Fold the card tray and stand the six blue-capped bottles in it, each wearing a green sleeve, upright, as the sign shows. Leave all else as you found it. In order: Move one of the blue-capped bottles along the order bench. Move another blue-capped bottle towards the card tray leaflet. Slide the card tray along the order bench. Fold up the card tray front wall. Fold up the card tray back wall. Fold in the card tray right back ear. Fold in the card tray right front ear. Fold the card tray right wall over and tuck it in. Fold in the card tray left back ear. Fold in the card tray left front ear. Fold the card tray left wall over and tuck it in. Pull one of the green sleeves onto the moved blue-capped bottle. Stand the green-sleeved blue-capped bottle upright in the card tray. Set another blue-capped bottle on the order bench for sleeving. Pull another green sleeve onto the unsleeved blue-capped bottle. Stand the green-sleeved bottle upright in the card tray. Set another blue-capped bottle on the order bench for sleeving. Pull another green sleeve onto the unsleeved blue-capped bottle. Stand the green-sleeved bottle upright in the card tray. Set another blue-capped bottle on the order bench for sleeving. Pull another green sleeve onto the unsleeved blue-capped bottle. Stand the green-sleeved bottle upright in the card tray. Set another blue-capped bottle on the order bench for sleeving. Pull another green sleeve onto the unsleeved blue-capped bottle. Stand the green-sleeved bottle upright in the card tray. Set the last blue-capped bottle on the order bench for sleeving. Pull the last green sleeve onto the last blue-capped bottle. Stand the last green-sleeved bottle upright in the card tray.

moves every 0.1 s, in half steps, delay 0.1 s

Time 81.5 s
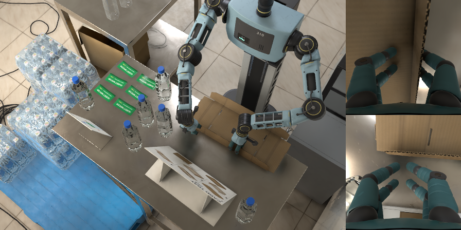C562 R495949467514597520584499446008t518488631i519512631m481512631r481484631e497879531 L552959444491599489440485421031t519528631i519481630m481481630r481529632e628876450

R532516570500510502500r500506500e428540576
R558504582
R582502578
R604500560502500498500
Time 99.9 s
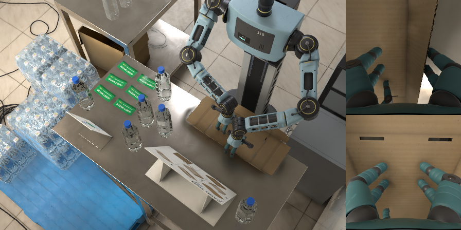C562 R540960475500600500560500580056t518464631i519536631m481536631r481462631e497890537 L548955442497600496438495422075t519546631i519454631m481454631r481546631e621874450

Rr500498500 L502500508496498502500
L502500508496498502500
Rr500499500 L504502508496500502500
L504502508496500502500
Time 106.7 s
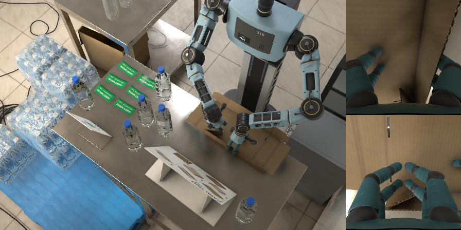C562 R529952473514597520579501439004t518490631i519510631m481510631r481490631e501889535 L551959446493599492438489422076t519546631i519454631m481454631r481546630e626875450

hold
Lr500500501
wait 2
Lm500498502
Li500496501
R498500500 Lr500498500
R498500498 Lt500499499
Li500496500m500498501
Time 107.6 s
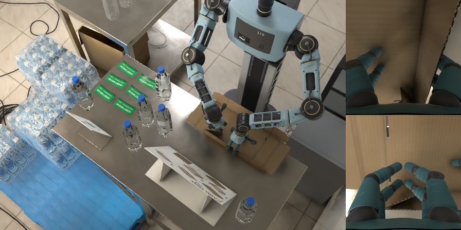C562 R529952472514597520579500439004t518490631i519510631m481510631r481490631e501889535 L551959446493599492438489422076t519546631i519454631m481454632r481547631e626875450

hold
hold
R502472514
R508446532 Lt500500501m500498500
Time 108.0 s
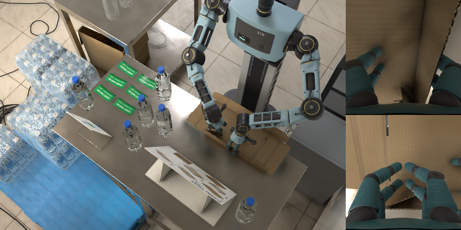C562 R529952472514597520579500439004t518490631i519510631m481511631r481490631e501889535 L551959446493599492438490422076t519546630i519454631m481454632r481546631e626875450

R518428568
R526430602m500499500e432512564
R534444636
R540462658502502500500e428516590 Lm500499501
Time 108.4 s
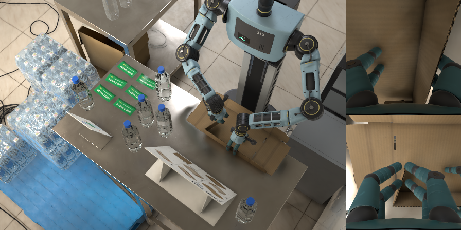C562 R531942482514597518579500439004t518490631i519510631m481510631r481490631e494890540 L551959446493599492438489422076t519546631i519454631m481454631r481546631e626875450

R544484672e434514594
R546504676e444516596
R544528670
R542546654
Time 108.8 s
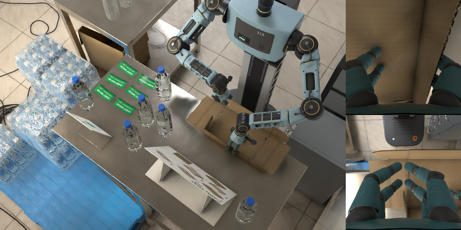C562 R538940507514598517579500438004t518490631i519510631m481510631r481490631e483893554 L551959446493599492438489422076t519546631i519454631m481454631r481546631e626875450

R534566622
R524574588
R514560552
R502536524 Lt500499500
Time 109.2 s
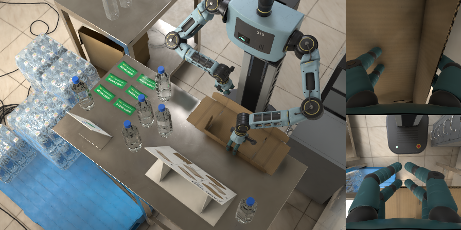C562 R542949525514597518579500438004t518490631i519510631m481510631r481490631e480897567 L551959446493599492438489422076t519546631i519454631m481454631r481546631e626875450

R470516502
R438506484
R416502456500502500500
R414500428
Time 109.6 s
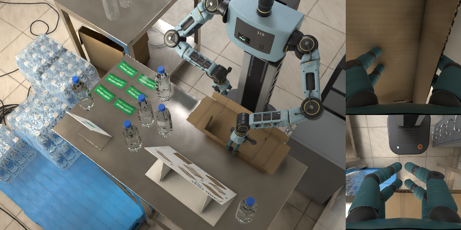C562 R538953526515597519579500438004t518490631i519510631m481510631r481490631e479897571 L551959446493599492438489422076t519546631i519454631m481454631r481546631e626875450

R446500390
R488500364
R536500362500500500500m500501500
R566498380
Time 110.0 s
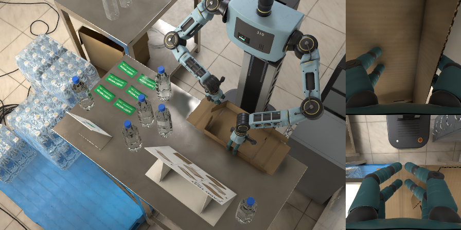C562 R530953509515597520578500438004t518490631i519510631m481509631r481490631e479895565 L551959446493599492438489422076t519546631i519454631m481454631r481546631e626875450

R578498412
R574498442
R560498468
R544500484i500502500
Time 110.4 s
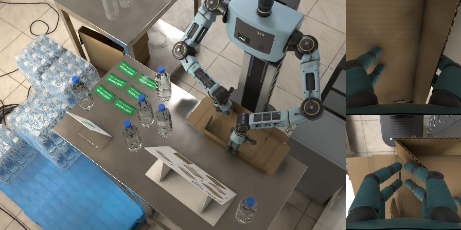C562 R542953495515597520578501438003t518490631i519509631m481510631r481490631e491896548 L551959446493599492438489422076t519546631i519454631m481454631r481546631e626875450

R526500492
R512496498t500494500i500508500m500505500r500494500 Li500497500m500499501
R502476504492500496500t500483500i500522500m500517500r500482500
R492452512484502492500t500483500i500525500m500517500
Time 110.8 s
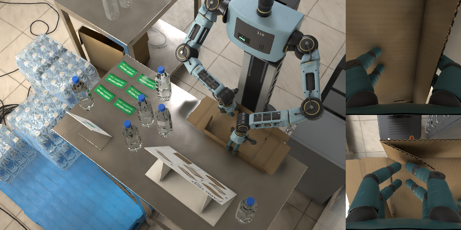C562 R545952494515597519578500438016t518483631i519516631m481516632r481485631e493896546 L551959446493599492438489422076t519546631i519454631m481454631r481546631e626875450

R474436530476504488500i500523499e436486560
R454432550470504484500i500515499r500494500
R434446574466504480500i500505500
R418466592464504480500i500495501 Lm500500501
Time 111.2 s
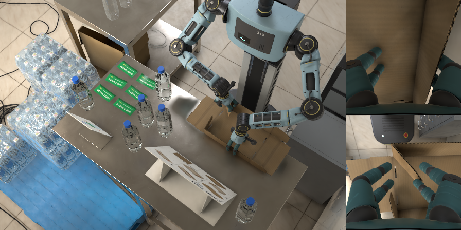C562 R541943498521598506577488437049t518472631i519537630m481528631r481473631e486895553 L551959446493599492438489422076t519546631i519454631m481454631r481546631e626875450

R408494602462504478500i500491501
R406516604462504480500 Lr500498500
R412538598462504480500i500495500
R422552588464504482500
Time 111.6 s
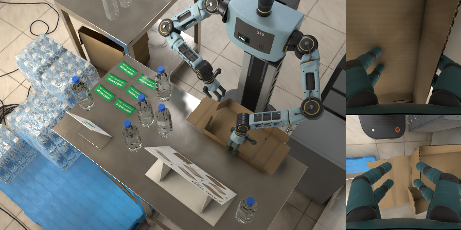C562 R528942512532594486573466440042t518472631i519530631m481528631r481472631e472891582 L551959446493599492438489422076t519546631i519454631m481454631r481546631e626875450

R438564570468504484500 Lr500499500
R454566550472504486500
R472550530
R486530516490502496500
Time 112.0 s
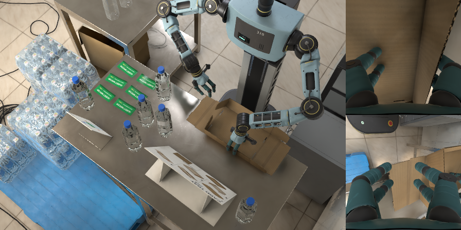C562 R519951522540586470568450446040t518472631i519528631m481528631r481472631e470881606 L551959446493599492438489422076t519546631i519454631m481454631r481546631e626875450

R494512506 Li500496500
hold
hold
hold
hold
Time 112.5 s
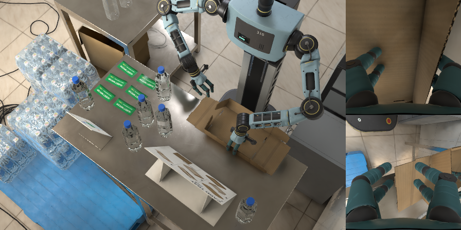C562 R517954524541585467567448447040t518472631i519528631m481528631r481472631e471880609 L551959446493599492438489422076t519546631i519454631m481454631r481546631e626875450

hold
R502500500
R504498498 Lt499500500
hold
hold
R502500500
Lt501500500
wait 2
R504526498 Lr500500501
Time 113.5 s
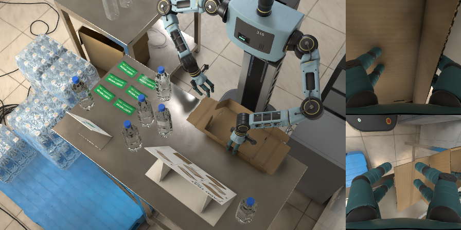C562 R518954523541585467567448447040t518472631i519528631m481528631r481472631e471880609 L551959446493599492438489422076t519546631i519454631m481454631r481546631e626875450

R506550496
R508556494
R508546492 Li500496501r500499500
R512528490500500500500
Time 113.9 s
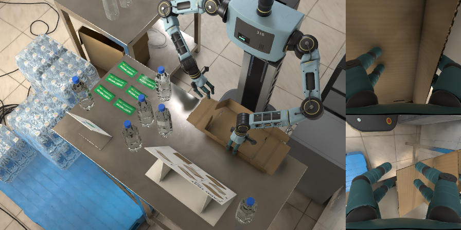C562 R518959523541585467567447447040t518472631i519528631m481528631r481472631e472883607 L551959446493599492438489422076t519546631i519454631m481454631r481547632e626875450

R516514488
R520504484
R522498484
R518482486 Li500496500
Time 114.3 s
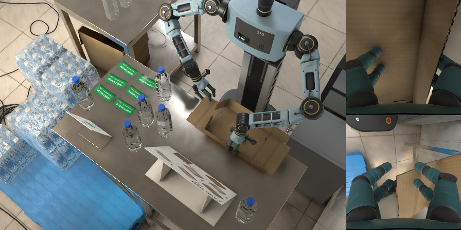C562 R520962521541585467567447447040t518472631i519528631m481528631r481472631e473886605 L551959447493599492438489422076t519546631i519454631m481454631r481546631e626875450

R514464490t500501500i500499500m500498500r500502500 Lr500499499
R514448488492500504500t500505499i500493499m500493499r500507499
R518440486486500506500t500510497i500486496m500485496r500515496 Lt500499500
R522440474486500508500t500517494i500475491m500474490r500527490 Lr500499500
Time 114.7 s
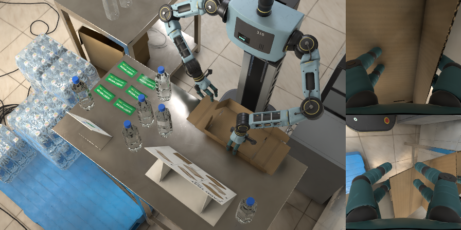C562 R523958519541585467567447447037t518473631i519527631m481526631r481472631e473887604 L551959446493599492438489422076t519546631i519454631m481454631r481546631e626875450

R524442460490500506500t500516494i500476490m500476489r500526489 Lm500499501
R522446446496500502500i500483493m500483492r500520491
R518450438504500500500t500505500i500493499m500493499r500511497
R520450434512500498500t500491506i500516508m500515508r500489506
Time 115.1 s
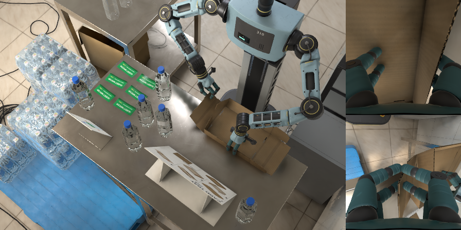C562 R526949515538584462568447450000t519490625i519503623m481505623r481491626e472887603 L551959446493599492438489422076t519546631i519454631m481454631r481546631e626875450

R524450430516500498500t500490505i500513507m500514507
R538450432514500498500t500492504i500516506m500514506e506526402 Li500495500
R554452438t500498501i500505502m500503502r500498501e510524404
R566460440502500496500t500506498i500494499m500492498r500509497
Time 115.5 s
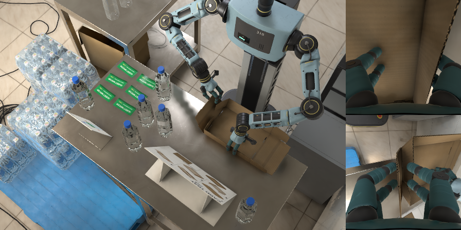C562 R529942505539586467568449447019t519480631i519515630m481517631r481480631e473891590 L551959446493599492438489422076t519546631i519454631m481454631r481546631e626875450

R572470442496498494500t500513495i500483494m500483493r500519493 Lr500498501
R570486444t500517493i500477490m500477489r500525489
R564502450494500494500t500508497i500489495m500489495r500513495 Lt499500500
R556514456t500507498r500513495
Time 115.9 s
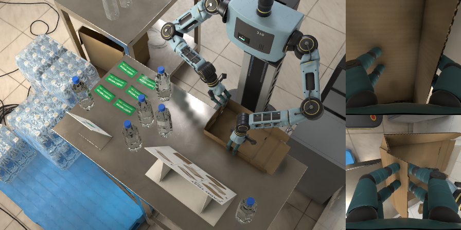C562 R540937496540586468567449447005t519486629i519507628m481508628r481486629e477896576 L551959446493599492438489422076t519546631i519453631m481454631r481546631e626875450

R546524460496500496500 Lm500499501
R528530470502500504500
R512534482510498514500i500488494r500514496 Li500500501m500501501
R498538494524498528500t500504500i500490495m500490495r500509498 Lt501494501i500507501m500508501r500493501
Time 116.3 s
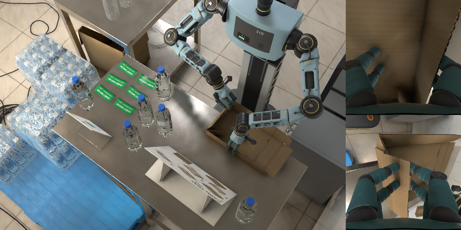C562 R545938493539587469567450446010t519487628i519513631m481514631r481486628e480898571 L551959446493599492438489422081t518548631i519451631m481454631r481547631e626875450

R490542500536498542500t500496503i500500499m500499499r500498503 Lt501490500i500514500m500513500r500487500
R486538502542498550500t500490505i500505500m500505500r500491505 Lt501488500i500517500m500517500r500484500
R486530504542500552500t500485505i500507500m500506500r500484506 Lm500516500
R490512504534498542500t500487502m500506500r500485505 Lt500493501i500511501m500511500r500490500
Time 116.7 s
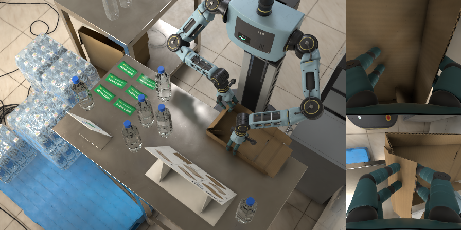C562 R544942493520597484575474440018t519485630i519519631m481519631r481487628e483897560 L551959446493599492438490422077t519546630i519453631m481455631r481545631e625876450

R494498508524500532500t500491500i500505500r500488502 Lt500496501i500505501m500508501r500495500
R496496508514500520500i500504500m500505500r500490501 Lt500499501i500501501m500504501r500499500
R492498508508500510500t500497500i500506500m500506500r500491500 Lt500499500i500499501m500502501r500499500
R492500506t500498500r500496499 Lt500499500i500497501m500500501r500500501
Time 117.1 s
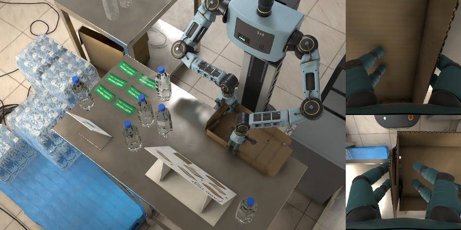C562 R542943494501600499578498438038t519471631i519525631m481525631r481470632e488895550 L551959447493599492439489422070t519545631i519458631m481458630r481544631e626876450

R492500506i500503500r500502499 Lt499500500
Rt500500499m500501500r500504499 Li500496501m500499501r500501500
Rt500501499
Rt500502499r500503500 Li500495501
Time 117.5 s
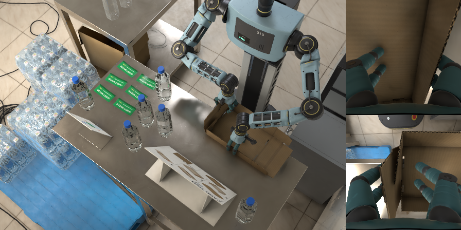C562 R541943495500600500578500438044t519469631i519529631m481530631r481468631e488895550 L551959447493599491439489422072t518546631i519458631m481457630r481546632e626876450

Lt501500500m500498501
Rr500503500
R500500500 Lr500501500
Rr500503499
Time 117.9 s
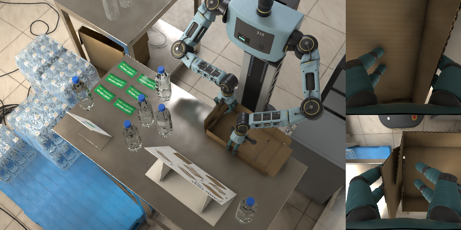C562 R540943495500600500578500438043t519470631i519529631m481530631r481469632e488895550 L551959447493599491439489422072t519546631i519458631m481457631r481546631e626876450

Rt500501500
R500496496494500494500i500501500
R502488490484502482500t500500501
R502482486476504472500
R502478482470504464500
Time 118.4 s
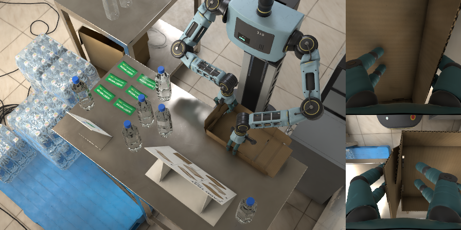C562 R540943495502600498578497438043t519470631i519530631m481530631r481470631e487895551 L551959447493599491438489422073t519547631i519458631m481457631r481547631e626876450

R500478480468504462500
R500482478468502460500
R500484478468502462500
R502488478468500462500t500500499
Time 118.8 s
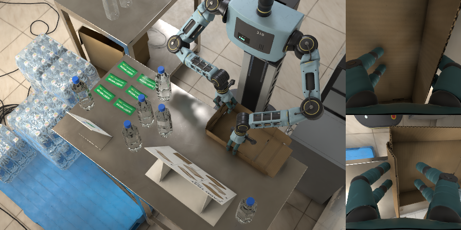C562 R541939492521596482574472439044t519470632i519530631m481530631r481470631e482896560 L551959447493599491438489422073t519547631i519458631m481457631r481547631e626876450

R500488480468500464500t500502499i500499500r500502500
R498492484468500464500
R496494486470500466500t500501500i500498500m500498500
R498496488470500466500t500504500i500493499m500493499r500508499
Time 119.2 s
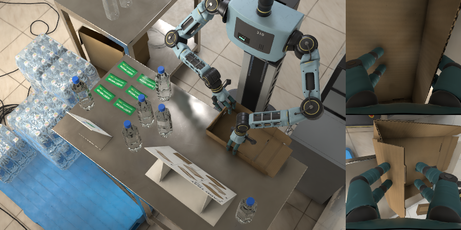C562 R541937488539586467566449445044t519470631i519530631m481530631r481470631e480898571 L551959447493599491438489422073t519547631i519458631m481457631r481547631e626876450

R498498490476500472500t500506499i500491498m500490498r500510498
R500500492482500482500t500507499i500491498m500491498r500512498
Ri500495499m500496499r500509499
Rt500503500i500501500m500501500r500504500
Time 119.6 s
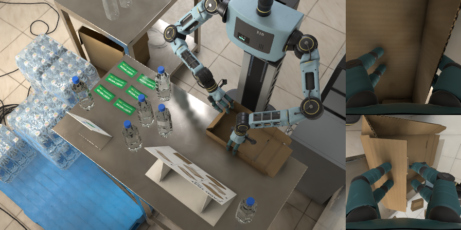C562 R541936487552574457557433452033t519473630i519522630m481521630r481474630e479899579 L551959447493599491438489422073t519547631i519458631m481457631r481547631e626875450

Rt500501500i500503500m500504500r500500501
Rt500499501i500505501m500505501r500499501
Ri500504501r500498501
Rt500499500i500504501m500503501r500498500
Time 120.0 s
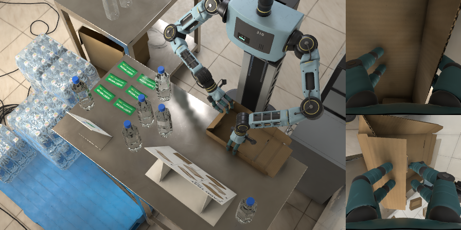C562 R541936487553572455556431454033t519474630i519523630m481523630r481476630e479899580 L551959447493599491438489422073t519547631i519458631m481457631r481547631e626876450

Rr500498500
Rt500499500m500502500r500497500
hold
R504506498500500498500t500505500i500493499m500494499r500505500
R506510500498500496500t500508499i500488498m500488498r500511498
R508512500496500494500t500516496i500476492m500475492r500523493
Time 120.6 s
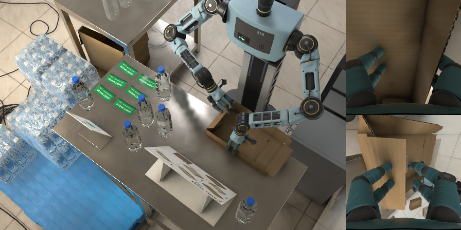C562 R541936487553572455556431454036t519474630i519525631m481526631r481475630e479899580 L551959447493599491438489422073t519547631i519458631m481457631r481547631e626876450

R510514500498500498500t500518494i500476490m500475490r500525490
R510514500502500502500t500517495i500479491m500479491r500521491
R508512500504500506500t500493504i500514506m500515506r500487506
R504510500508500508500t500491505i500516508m500513506r500488506
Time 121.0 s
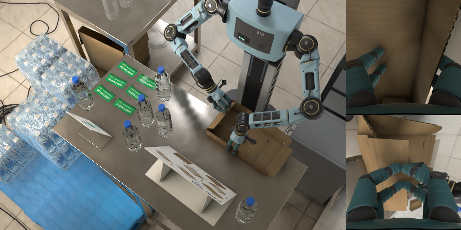C562 R541938487554571454555429455000t519490626i519502623m481505625r481494625e479900581 L551959447493599491438489422073t519547631i519458631m481457631r481547631e626876450

R502512500508502510500t500491505
R502512500510500510500t500498502i500500501m500499501r500500501
R502512502512500512500t500506498i500486495m500486495r500512496
R502512502514500514500t500513494i500474488m500475488r500523489
